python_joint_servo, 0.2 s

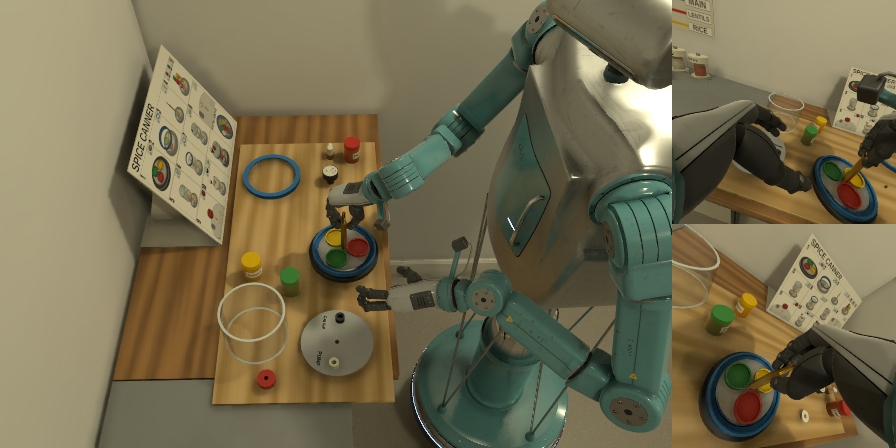R joints 29 6 -50 103 -16 -106 69, 444 -77 125, 2 -4 -100, 89 -45 4, 8, tips 14 34 124, 24 58 126, 7 57 126. L joints -12 27 -31 131 -16 -47 100, 376 93 152, 41 -71 -57, -86 -50 0, 80, tips 15 0 125, 21 -94 126, 4 -94 125. Torso joints 438. Base. Camera 478 749 1180, -1 -62 -79, -100 3 -1
right.servo_j([0.499, 0.102, -0.871, 1.805, -0.272, -1.853, 1.197])
right.gripper.move(0.008)
right.move_thumb(0.014, 0.034, 0.124)
right.move_index(0.024, 0.058, 0.126)
right.move_middle(0.007, 0.057, 0.126)
left.servo_j([-0.218, 0.469, -0.541, 2.286, -0.276, -0.815, 1.750])
left.gripper.move(0.080)
left.move_thumb(0.015, 0.000, 0.125)
left.move_index(0.021, -0.094, 0.126)
left.move_middle(0.004, -0.094, 0.125)
torso.move(0.438)
base.move(0.000, 0.000, 0.000)

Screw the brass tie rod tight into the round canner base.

right.servo_j([0.503, 0.072, -0.872, 1.776, -0.309, -1.891, 1.232])
right.gripper.move(0.012)
right.move_thumb(0.015, 0.032, 0.124)
right.move_index(0.024, 0.061, 0.126)
right.move_middle(0.007, 0.059, 0.126)
left.servo_j([-0.219, 0.469, -0.541, 2.287, -0.276, -0.813, 1.751])
left.move_thumb(0.016, 0.000, 0.125)
